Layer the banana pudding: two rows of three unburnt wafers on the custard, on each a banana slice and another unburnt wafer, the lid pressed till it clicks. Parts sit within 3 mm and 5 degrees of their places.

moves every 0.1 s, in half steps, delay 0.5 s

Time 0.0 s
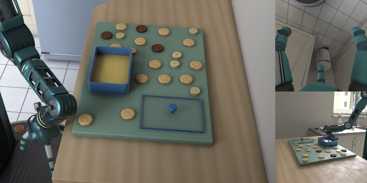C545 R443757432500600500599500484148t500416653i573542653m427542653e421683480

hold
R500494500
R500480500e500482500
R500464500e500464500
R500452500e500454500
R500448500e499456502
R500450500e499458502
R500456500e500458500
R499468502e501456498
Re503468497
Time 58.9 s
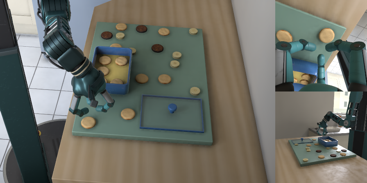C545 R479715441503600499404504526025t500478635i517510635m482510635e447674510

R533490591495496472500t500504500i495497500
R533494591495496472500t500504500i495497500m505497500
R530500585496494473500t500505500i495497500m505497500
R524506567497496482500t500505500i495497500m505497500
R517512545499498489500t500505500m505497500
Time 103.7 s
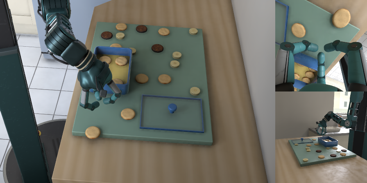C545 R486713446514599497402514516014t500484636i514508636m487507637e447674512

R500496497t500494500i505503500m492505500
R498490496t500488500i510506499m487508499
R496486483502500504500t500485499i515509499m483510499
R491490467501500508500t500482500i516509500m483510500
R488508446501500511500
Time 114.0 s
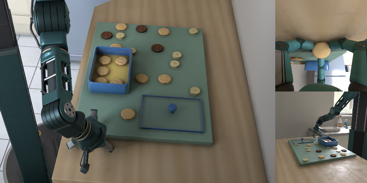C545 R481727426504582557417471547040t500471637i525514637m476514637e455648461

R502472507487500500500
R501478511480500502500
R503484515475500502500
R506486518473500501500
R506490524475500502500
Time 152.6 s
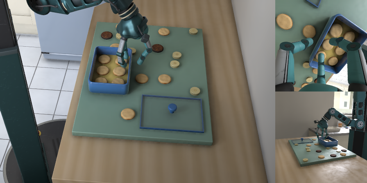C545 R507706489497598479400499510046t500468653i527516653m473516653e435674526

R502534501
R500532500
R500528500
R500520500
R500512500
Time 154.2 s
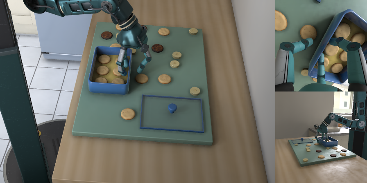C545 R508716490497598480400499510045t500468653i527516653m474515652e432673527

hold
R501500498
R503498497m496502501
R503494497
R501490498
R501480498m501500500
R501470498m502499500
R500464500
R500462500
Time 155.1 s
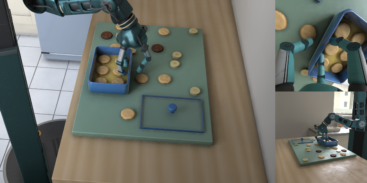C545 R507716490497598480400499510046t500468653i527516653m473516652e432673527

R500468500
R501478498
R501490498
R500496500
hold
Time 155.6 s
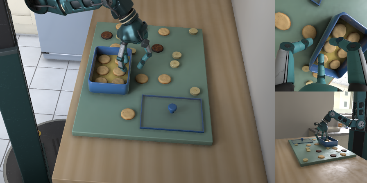C545 R508710489497598480400499510047t500468653i527516653m472516653e434673526

hold
R496500502502498501500
R488498505503494500500
R477496512503490497500
R466492516504486495500
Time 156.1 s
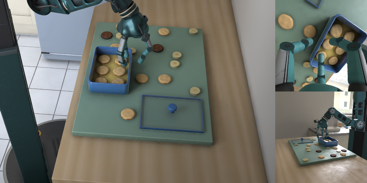C545 R508705489497598480400499510047t500468653i527516653m472516653e436674526

R455486520505480494500
R448482524507478495500
R447488526507478495500
R451500524507478495500
R463514519504484495500
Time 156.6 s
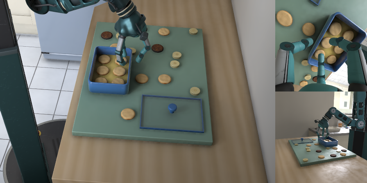C545 R506705490498598481400499506047t500468653i527516653m472516653e433673527

R477524512503488497500
R488524505
R494516500
R498508499
hold
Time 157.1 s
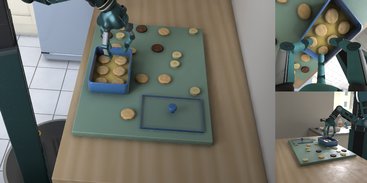C545 R494702496506599486401504489047t500468653i527516653m472516653e422670538

hold
hold
R500510503500498500500
R502520504
R502528504
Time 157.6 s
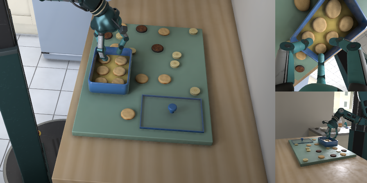C545 R490706498509599488402506482047t500468653i527516653m472516653e420667544

R502528501
R500526500
R500520500
R500512500
R500508500
hold
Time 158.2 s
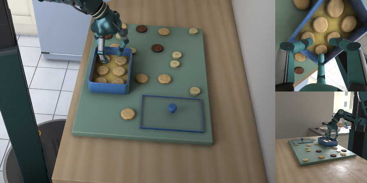C545 R490710499508599488402506481047t500468653i527516653m472516653e419667544

hold
hold
R504504498
R505504497
hold
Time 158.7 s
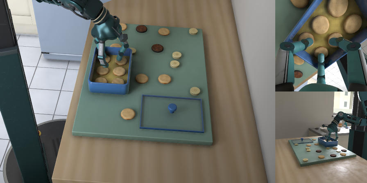C545 R490714499509599488402506481046t500468653i527516653m473516652e418667545

R504502498
R504502498
Rm497502502
hold
hold
hold
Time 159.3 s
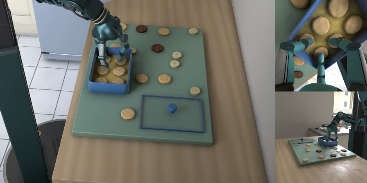C545 R490714499508599488402506481045t500468653i527516653m474515652e418667544

R501500498m497502502
R501492498
R501478498m496502501
R500462500m499501500
R500460500m501499499
R500468500
R500484500m502499499
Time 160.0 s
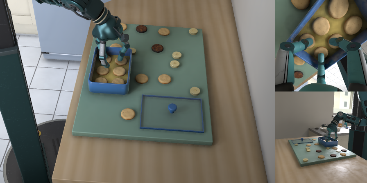C545 R491714498508599488402506481046t500468653i527516653m473515653e419667544

R500494500
hold
hold
R506492500502500501500t500503500i497498500m503498500
R513486500t500504499i496498499m504498499
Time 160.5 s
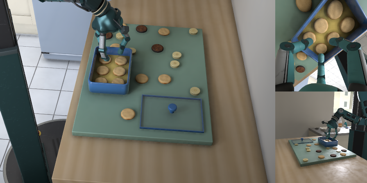C545 R491706498509599488402506481047t500468653i527516653m472516653e420668543

R530486502503500503500t500507498i492496497m507496497
R547490503505500504500t500502499i498499499m502499499
R566496506506500502500t500499501i501500501m499500501
R579504509506500502500t500498501
R590510511505498504500i502501501
R595514512505498504500
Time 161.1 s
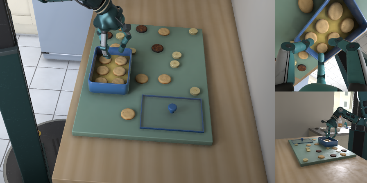C545 R493704499508599489402506481041t500471652i525514652m475514652e421669541

R598518511
R596520510504500501500
R596520510506500502500
R593522510506500502500
R584524508504500501500
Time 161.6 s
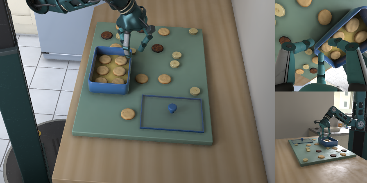C545 R512704500504600493402503481040t500472652i524514653m475514653e434674527

R572526508504500501500
R553528505504498501500
R536528504
R519522503502500501500
R507516501
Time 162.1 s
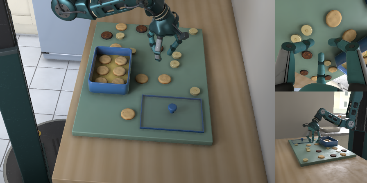C545 R537710503501600497402501481040t500472652i524514652m475514653e456674519

hold
R500504500
hold
hold
R500508500
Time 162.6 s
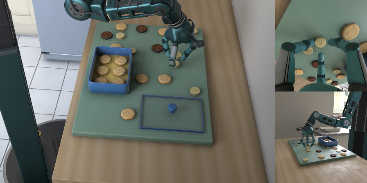C545 R547717504499600500402499480040t500472652i524514652m475514653e467671516

R502516501
R500518503
R500514503
R500508500
hold
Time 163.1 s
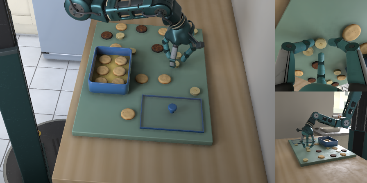C545 R547718504500600500402500480040t500472652i524514652m475514653e467671516

hold
R500500500t500503500i498499500m503498500
Rt500505500i496498500m505497500
hold
Rt500505500i496498500m505497500
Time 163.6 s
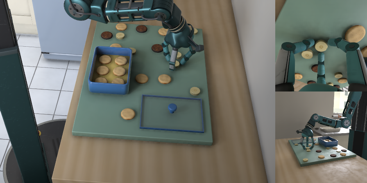C545 R548721505500600500402500480040t500472652i524514652m475514653e467671517

Rt500505500i496498500m505497500
Rt500505500i496498500m505497500
Rt500501499i498499499m503498498
Rt500503498i495497498m505497497
R500500500
R500494500i496498498
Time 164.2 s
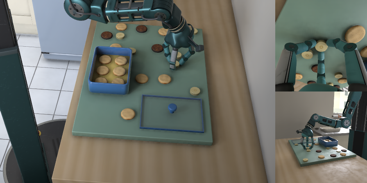C545 R548721505500600500402500480029t500477653i521512652m480511653e467671516

R497486500
R484472500502500501500
R467462499503500503500
R444460498505500504500
R424464497505500504500
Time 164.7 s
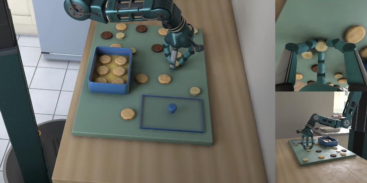C545 R548721505500600500402500480027t500478652i520511653m482511652e467671516

R409470496505500504500
R402474496505502504500
R400478497505502507500
R402480499
R402484499503500505500
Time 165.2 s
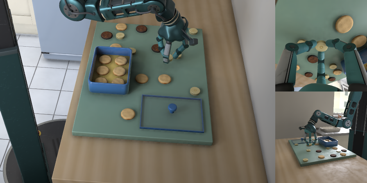C545 R539713504498600502402499480027t500478652i519511652m482511652e463672517

R400486497505500504500
R400490497506500505500
R403494497505500507500
R419502497505502507500
R436508498503502505500
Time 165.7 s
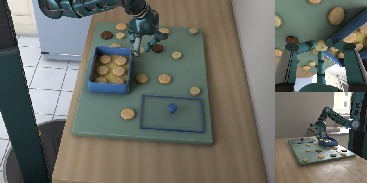C545 R514706504496600506402497481026t500478652i519511652m482510652e446674521

R462514499502500504500
R480514499
R494510498502500501500
R498504499502500501500
hold
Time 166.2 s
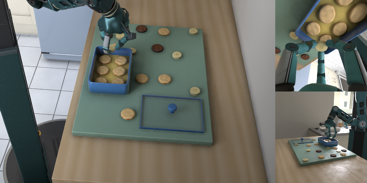C545 R490705503492599511402494482026t500479652i519511652m482510652e432673533

hold
R502510501
R503522503i497497499m503497499
R502530501
R500530500
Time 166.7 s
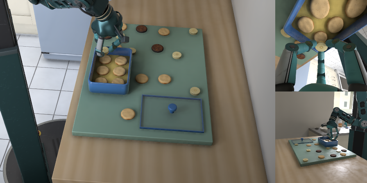C545 R486707503490599512402493482026t500479652i519511652m482510652e430672537

R500524500
R500516500i498498499m502498499
Rt500501500i499499500m501499500
Rt500499500i501500500m499500500
Rt500498500i501501500m499501500
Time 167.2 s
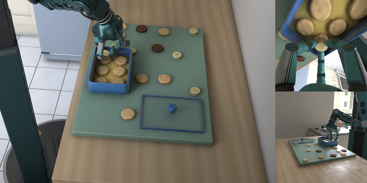C545 R486712504490599512402492481026t500479652i519511652m482510652e429671537

Rt500498500i502501500m498501500
Rt500498500i502501500m498501500
hold
Rt500499500m498501500
Rt500499500
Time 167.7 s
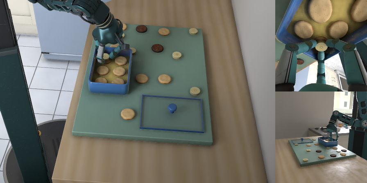C545 R486715504490599512402493482028t500478652i520511653m481511653e428671538

R502492501
R502480501
R512462502498500499500
R525452505497500497500
R556456511497500497500
R585468517495500496500
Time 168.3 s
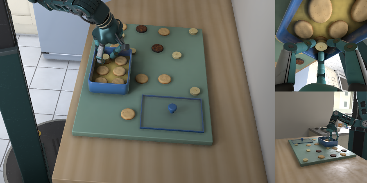C545 R486715504490599512402493482033t500475652i522513653m479512653e428671538

R603486521495498496500
R607502522495498496500t500497500i502501500m498501500
R606514524497500495500i503502500m497502500
R603520524497500495500
R601524523497500495500
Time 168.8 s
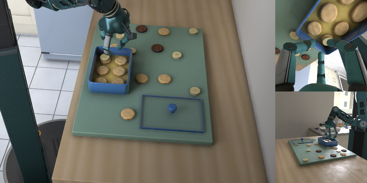C545 R494705505492599509402494482034t500475652i522513653m478513653e431672533

R603526521497500495500
R603528521497500495500
R601528520497498495500
R585528517495498493500
R563528512
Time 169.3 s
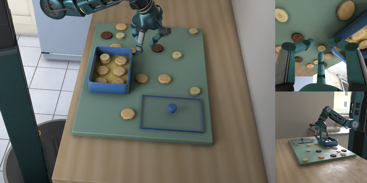C545 R522707511495600505402496481040t500472652i524514653m476514653e447674521

R536526507497500495500
R517520501
R506510500
R501504498
hold
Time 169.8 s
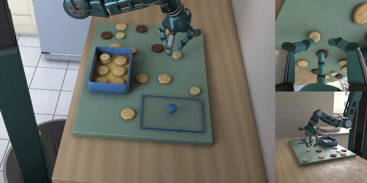C545 R546714516498600502402499480040t500472652i525514653m475514653e465672519

hold
R502508501
R502516501
R502518501
R500514500
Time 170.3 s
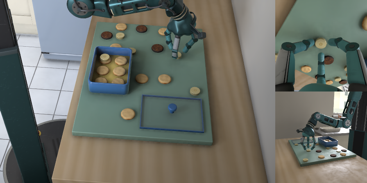C545 R550717517500600501402500480040t500472652i525514653m475514653e468671519

R500508500
hold
hold
Rt500503500i497498500m503498500
Rt500505500i495497500m505497500
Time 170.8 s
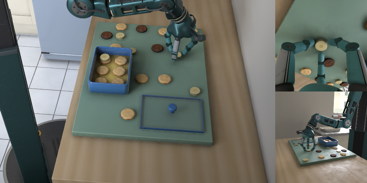C545 R550720517500600501402500480040t500472652i525514653m475514653e468671519

Rt500505500
Rt500505500i495497500m505497500
Rt500505500i495497500m505497500
Rt500505500i495497500m505497500
Rt500502499i496498498m505497498
Rt500503498i495497497m506497497
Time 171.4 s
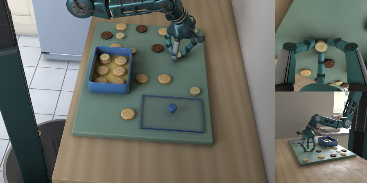C545 R550721517500600501402500480034t500475652i522513653m478513653e468671519

R500500500
R497494500i496498498m504497497
R490486497500502500500
R473478488500506500500
R454474480499508502500
R429468472499508502500
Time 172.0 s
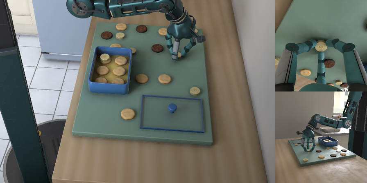C545 R550721517500600501402500480027t500478653i519511653m481511653e468671519

R410466464500508500500
R401466459500508500500
R398466456500508500500
R397468458499508502500
R397470458500508503500
